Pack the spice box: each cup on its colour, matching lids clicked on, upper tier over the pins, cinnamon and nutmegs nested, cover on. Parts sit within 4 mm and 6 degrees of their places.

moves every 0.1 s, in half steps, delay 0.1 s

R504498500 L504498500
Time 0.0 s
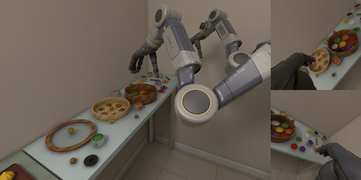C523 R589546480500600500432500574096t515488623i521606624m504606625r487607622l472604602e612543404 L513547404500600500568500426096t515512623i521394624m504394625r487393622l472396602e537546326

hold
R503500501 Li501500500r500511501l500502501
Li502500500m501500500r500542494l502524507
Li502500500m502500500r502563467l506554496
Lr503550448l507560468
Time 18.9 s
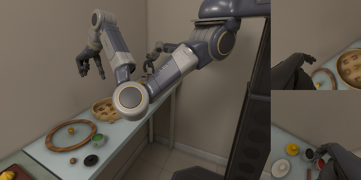C523 R530589553510599509432500573067t515506624i524588626m506588625r490540566l479539560e621549519 L455547404500600500585500447096t515512623i523394624m506394625r490460566l479461560e499546335

R512512595
R508516574502498499500
R506520545
R502514520
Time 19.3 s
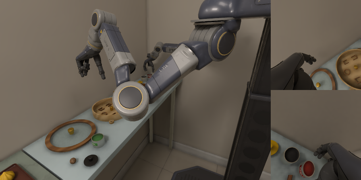C523 R532593571510599509430501572067t515506624i524588626m506588625r490540566l479539560e620547521 L455547405500600500585500447096t515512623i523394624m506394625r490460566l479461560e499546335

R502504503501500502500
hold
hold
hold
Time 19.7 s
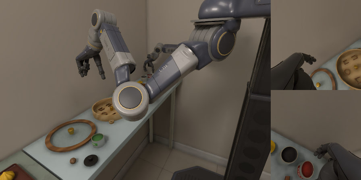C523 R532594573510599510430500571067t515506624i524588626m506588625r490540566l479539560e619547520 L455547404500600500585500447096t515512623i523394624m506394625r490460566l479461560e499546335

hold
hold
R500498496
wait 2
R502500499
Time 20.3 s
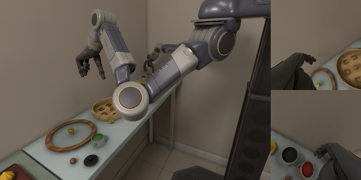C523 R532594572510599510430500571067t515506624i524588626m506588625r490540566l479539560e619547520 L455547404500600500585500447096t515512623i523394624m506394625r490460566l479461560e499546335

hold
R502508499t500502500m500499500
R504522500t501508500i500497500m500496500r500501499l500500499
R504534500t500502500i500499500m500499500r500501500l501500500
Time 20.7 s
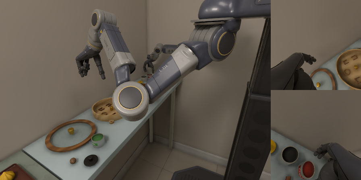C523 R532595572510599510430500571066t515507624i524588626m506587625r490540566l479539560e619548520 L455547404500600500585500447096t515512623i523394624m506394625r490460566l479461560e499546335

R504536500t500508500i500496500m500496500r500500499l500500499
R502530499t500498500i500499500m500499500r500500501l500500501
R502516499i500499500m500499500e496500500
R501506497m500501500
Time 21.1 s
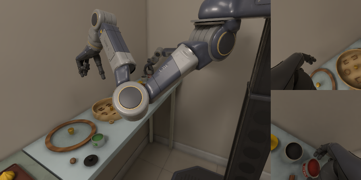C523 R532603573510599510430500571058t515511625i524585626m506584625r491540566l479539560e619551518 L455547404500600500585500447096t515512623i523394624m506394625r490460566l479461560e499546335

R502500499
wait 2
Rl500500499
Rt500505500i500495500m500495500
hold
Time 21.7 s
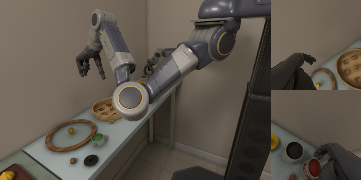C523 R532603573510599510430500571061t515509624i524585626m506585625r490540566l479539560e619550519 L455547404500600500585500447096t515512623i523394624m506394625r490460566l479461560e499546335

Rm500495500
Rt500504500i500495500m500495500
Rt500504500i500495500m500495500
Rt500504500i500495500m500495500
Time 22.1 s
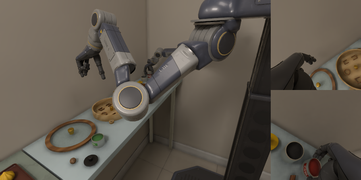C523 R532603573510599510430500571049t515514625i524578626m506578625r490540566l478539559e619550519 L455547404500600500585500447096t515512623i523394624m506394625r490460566l479461560e499546335

Rt500499500i500499500m500498500
Rt500506499i500497499m500498499r500500499
Rt501514498i499495499m500495498r500500497l501501498
Rt501519497i499492499m500493498
Rr500500497l501500497
Rt501518497i499490499m500491498r499500497l500500498
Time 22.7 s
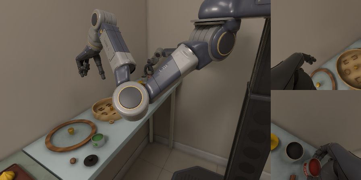C523 R532603573510599510430500571044t515516624i523576625m506576625r491540564l479540558e619550519 L455547404500600500585500447096t515512623i523394624m506394625r490460566l479461560e499546335

R501486495l500500498
R500464488r500500497l500500498
R500442472
R498430445500502500500r500501497l500501498
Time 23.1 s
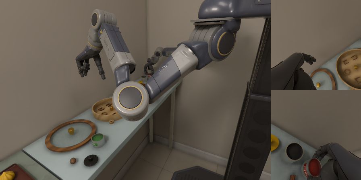C523 R532600572510599510430500571044t515516624i523575626m506575625r490540561l479540555e619550519 L455547405500600500585500447096t515512623i523394624m506394625r490460566l479461560e499546335

R496436421500504500500e506488506
R491450406500504500500r500501498l500501498e500492504
R492464398499504498500e489498502
R492472396499506498500r500501498l500501498e483504498
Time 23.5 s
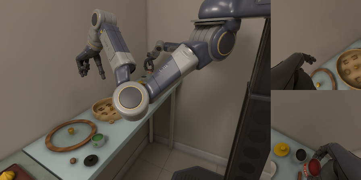C523 R531587557509599510432499573044t515516624i523575626m506575625r490541558l478541553e622548520 L455547404500600500585500447096t515512623i523394624m506394625r490460566l479461560e499546335

R491480394499506498500e476508498
R490486392500506500500e468508498
R490490392500506500500e460510495
R490492392497506499500e452510493
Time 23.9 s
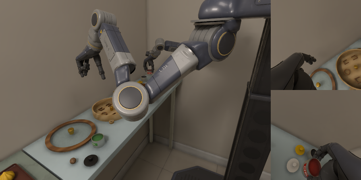C523 R529582534510599510435499576044t515516624i523575626m506575625r490542556l478542551e617549519 L455547404500600500585500447096t515512623i523394624m506394625r490460566l479461560e499546335

R492494391497506499500e447510492
R493496393e442510488
R491500394500504500500e434510483
R491502394499506498500e427510478
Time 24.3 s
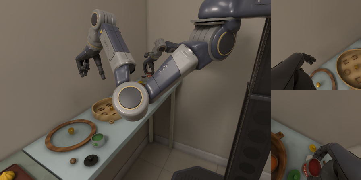C523 R527581511510599509438500578044t515516624i523575626m506575625r490542556l478542551e607552517 L455547404500600500585500447096t515512623i523394624m506394625r490460566l479461560e499546335

R492508396499506498500e425514470
R493514397500504500500e428518463
R495528415500504500500e447520464
R496544445e477522472
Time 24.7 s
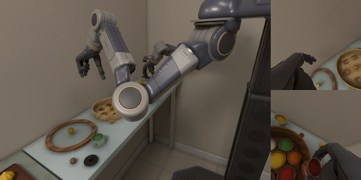C523 R525583488511599508441500581044t515516624i523575626m506575625r490542556l478542551e591555511 L455547404500600500585500447096t515512623i523394624m506394625r490460566l479461560e499546335

R500554472e501522481
R504556491e513520490
R503542501
R501518502
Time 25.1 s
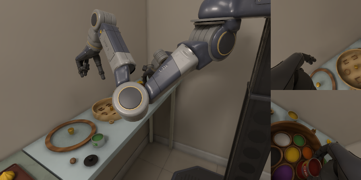C523 R524594480511599508442500582044t515516624i523575626m506575625r490542556l478542551e589560506 L455547404500600500585500447096t515512623i523394624m506394625r490460566l479461560e499546335

hold
hold
hold
hold
R504498502
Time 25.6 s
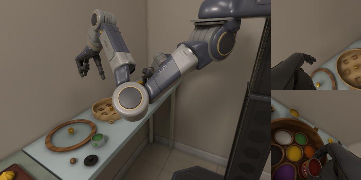C523 R524596480511599508442500582044t515516624i523575626m506575625r490542556l478542551e590560506 L455547404500600500585500447096t515512623i523394624m506394625r490460566l479461560e499546335

hold
hold
R503498501
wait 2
R503506501
R503512501
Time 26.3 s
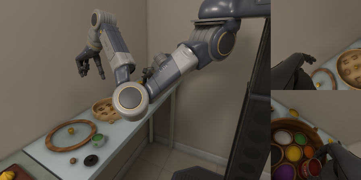C523 R524596480511599508442500581044t515516624i523575626m506575625r490542556l478542551e591560506 L455547404500600500585500447096t515512623i523394624m506394625r490460566l479461560e499546335

R502516499
R502516499
R502514499
R503510501
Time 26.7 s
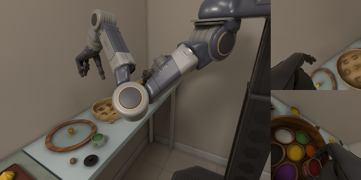C523 R524600480511599508442500581044t515516624i523575626m506575625r490542556l478542551e592562506 L455547404500600500585500447096t515512623i523394624m506394625r490460566l479461560e499546335

R503506501
hold
R503500501t503518497r499501500
hold
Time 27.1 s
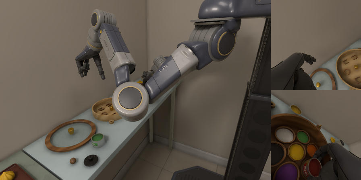C523 R524601480511599508442500582044t515516624i523575626m506575625r490542556l478542551e592562505 L455547404500600500585500447096t515512623i523394624m506394625r490460566l479461560e499546335

Rt502513498i500493499m499493499r500501500 L504500502t500496501i500507501m500504500
Rt500505500i500498500m500498500r501500500 L513508518500502500500t500488501i500515501m500512500
Rt499499500i500501500m500501500 L522518538499508503500m500512500
R503498501t499498500i500502500m501502500r500499500 L529528553497518506500t500494500i501504500m500510500
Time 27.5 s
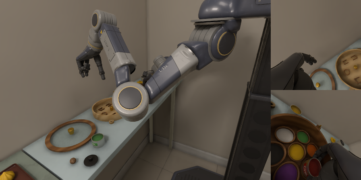C523 R524601480511599508442500581045t516516624i524576626m506575625r490543556l478542551e592562506 L456548406500600500585500447091t515507624i523403626m506399625r490460566l479461560e499547336

Rt499497500i500503500m500504500 L534534559495526507500t500495500i501501500
Rt500497500i500504500m500505500 L536536562495530507500t500491501i500504500m500503500r500500499l500500499
R502494499t500490500i500512500m500511500r500498503l500498504 L534536559494532510500t500497500i500501500r499500500l501500500e501512518
R502476499t500490500i500512500m500511500r500499506l500499503 L535536556494534510500r499500500
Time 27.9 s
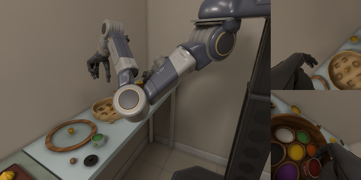C523 R524601481511599508442500581052t515512625i524579626m506580626r490542556l478542551e592562506 L462555418495600497574502433073t515497625i524410625m506409625r490460566l479461559e499551341

R503456501r500499506l501498506 L535534556496534509500r500500501
R506448506r500500503l501500503e489480513 L534534559496532509500
R510448517500498500500r500500502l500500503e498478520 L533534557493532508500
R521460543498492501500r500500502l500500502e536482530 L533536557493532508500
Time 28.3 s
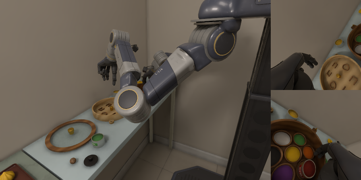C523 R524593481511599508442500581073t515503625i524591626m506590626r490540562l479540556e590560507 L469563430487599495555503417073t515497624i524409626m506409625r490460567l479461560e500554345

R530474568497484502500l500499503e579484540 L533536557496532509500r500500499
R537486580496476505500r500500502l500500501e611486539 L535536556496534509500
R539496583494470506500r500500502l500500501e627486528 L535536556496534509500
R538502585493468504500e631486514 L535540556496532509500
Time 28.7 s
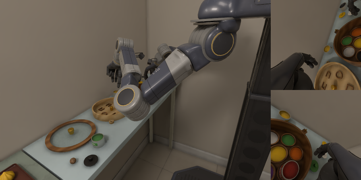C523 R529587494508599507433500574073t515502625i524591626m506590625r490540565l478539559e605556514 L475571443479598495532502405073t515497624i524409626m506409625r490460566l479461560e499555351

R537504583494468506500e624482502 L532544555495528507500
R537506583494468506500 L525544543496518505500
R537506583494466506500 L517536529499508503500
R536510581496468505500 L510520513
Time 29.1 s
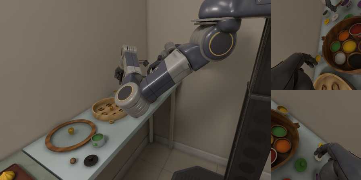C523 R537588512504600503417501556073t515502625i524591626m506590626r490540566l478539559e632552516 L482581455473596496513499401073t515497624i524409626m506409625r490460566l479461560e499556358

R534516578496472505500
R526520561498480504500
R517520541499490503500e520494495
R508514518
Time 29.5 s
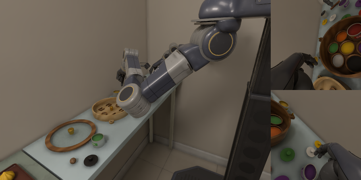C523 R544592528500600500407500538073t515502625i524591626m506590626r490540566l478539560e646549513 L483583457473596496512500401073t515497624i524409626m506409625r490460566l479461560e500557359

hold
hold
hold
hold
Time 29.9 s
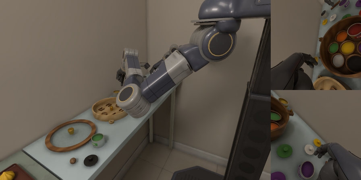C523 R545594531500600500407500537073t515502625i524591626m506590625r490540566l478539560e647548512 L483583457473596496512500401073t515497624i524409626m506409625r490460566l479461560e500558359

hold
R500500496
R499500494 L501498495
hold
hold
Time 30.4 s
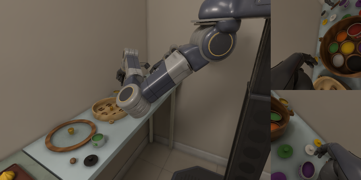C523 R545594531500600500407500537073t515502625i524591626m506590626r490540566l478539560e647548512 L483583457473596496512500401073t515497624i524409626m506409625r490460566l479461560e500558359

L502500499
R502500499t500504500i500498500m500496500
R502514499i500497500m500495500
R502530499t500504500i500497500m500495500
R502536499t500504500i500497500m500495500
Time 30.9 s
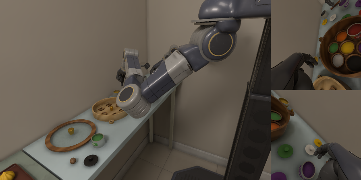C523 R545594531500600500407500537070t515504625i524590626m506588626r490540566l478539560e647549512 L483583457473596496512500401073t515497624i524409626m506409625r490460566l479461560e500558359

R502534496t500504500i500497500m500495500
R501522497t500504500i500497500m500495500
R501510497t500504500i500496500m500495500
R501504497t500504500i500496500m500495500
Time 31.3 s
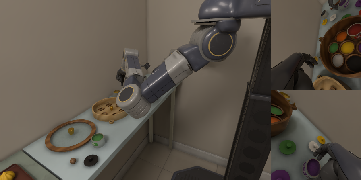C523 R545602531500600500407500537060t515509625i524586626m506582626r490540566l478539560e647553510 L483583457473596496512500401073t515497624i524409626m506409625r490460566l479461560e500558359

Rt500504500i500496500m500495500
Rt500504500i500496500m500494500
Rt500504500i500495500m500494500
Rt500499500i500495500m500500499
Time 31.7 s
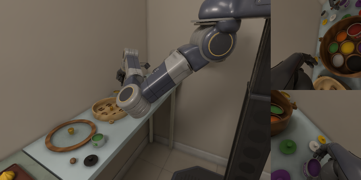C523 R545603530500600500407500537049t515513625i524581626m506575626r490540566l478539560e647553509 L483583456473596496512500401073t515497624i524409626m506409625r490460566l479461560e500558359

Ri500495500
Ri500494500
Ri500494500
Rt500502500i500498500
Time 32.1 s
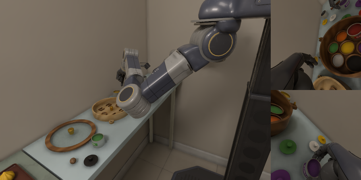C523 R545603530500600500407500537048t515512625i524574626m506575625r490540566l478539560e647553509 L483583457473596496512500401073t515497624i524409626m506409625r490460566l479461560e500558359

Rt500510499i499497499m500497500r500500499l501500499
Rt501517498i499494498m500494499r500500497l501500497
Rt502519497i499491498m500493498
Rr500500497l501500497
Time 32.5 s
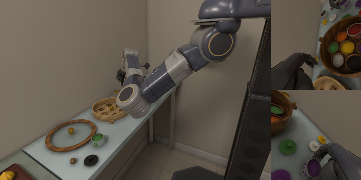C523 R545603530500600500407500537045t515514624i524574626m506574625r490540565l479539558e647553509 L483583457473596496512500401073t515497624i524409626m506409625r490460566l479461560e500558359

R501494497t502518497i499488498m500492498r500500497l500500498
R499474494l500500498
R496452486500498500500r500500497l500500498e496476516
R489438462500488500500e491466524 L501498497
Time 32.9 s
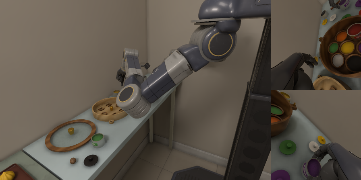C523 R544601530500600500407500537043t515515624i524573626m506573625r491540561l479540555e647552510 L483583457473596496512500401073t515497624i524409626m506409625r490460566l479461560e500558359

R482434441500476500500r499500497l500501498
R476448431500468500500
R475462429500466500500
R476474426500466500500r500501499l500501498
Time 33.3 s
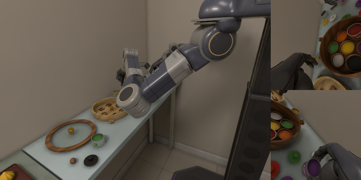C523 R541588520500600500402500522043t515515624i524573626m506573625r490540558l479540553e644546515 L483583456473596496512500401073t515497624i524409626m506409625r490460566l479461560e500558359

R475480425500464500500
R474484423500464500500e459486521
R474488423500464500500r500501499e457486521
R475492422500464500500e452494517
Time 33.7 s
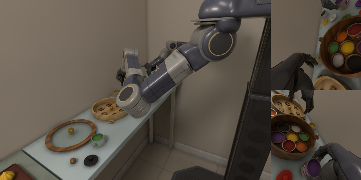C523 R535584504500600500400500495043t515515624i524573626m506573625r490541557l478541551e637543519 L483583456473596496512500401073t515497624i524409626m506409625r490460566l479461560e500558359

R475494422500466500500e447498512
R474498423500466500500r500502499e442498511
R474502423498464501500e438498508
R474506423498464501500
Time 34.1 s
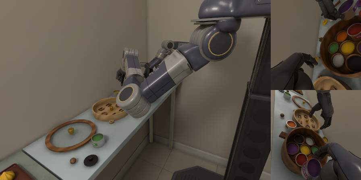C523 R530583489500600501404500472043t515515624i524573626m506573625r490542556l478541551e626542522 L483583457473596496512500401073t515497624i524409626m506409625r490460566l479461560e500557359

R475514425500466500500
R476530426500468500500
R479544431498470501500
R486548452498480501500
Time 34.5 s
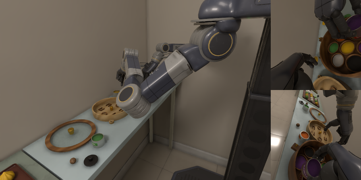C523 R523587471500600500416501445043t515515624i524573626m506573625r490543556l478541551e612544522 L483583456473596496512500401073t515497624i524409626m506409625r490460566l479461560e500558359

R493546476500492500500e485518490
R499528491501498502500
hold
hold
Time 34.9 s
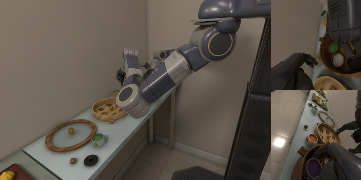C523 R521596464500600500422500437043t515515624i524573626m506573625r490543556l478541551e607548520 L483583456473596496512500401073t515497624i524409626m506409625r490460566l479461560e500558359

hold
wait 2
R501498502
hold
hold
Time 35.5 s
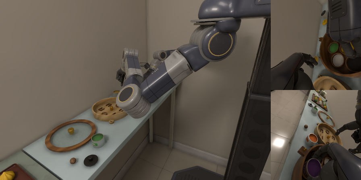C523 R521596464500600500422500438043t515515624i524573626m506573625r490543556l478541551e608548520 L483583456473596496512500401073t515497624i524409626m506409625r490460566l479461560e500558359

hold
R499500498
R498504497
R498508497
R501510497
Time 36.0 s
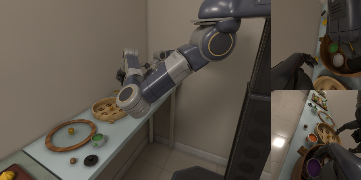C523 R520597464500600500422500438043t515515624i524573626m506573625r490543556l478541551e607548519 L483583456473596496512500401073t515497624i524409626m506409625r490460566l479461560e500558359

R502512499
R502516499
R502516499
R502512499
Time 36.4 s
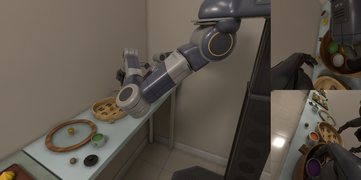C523 R520600464500600500422500438043t515515624i524573626m506573625r490543556l478541551e607550519 L483583456473596496512500401073t515497624i524409626m506409625r490460566l479461560e500558359

hold
hold
Rt502514498i499492498m500494498 L492504521
Rt501505500i500497500m500498500 L479508547
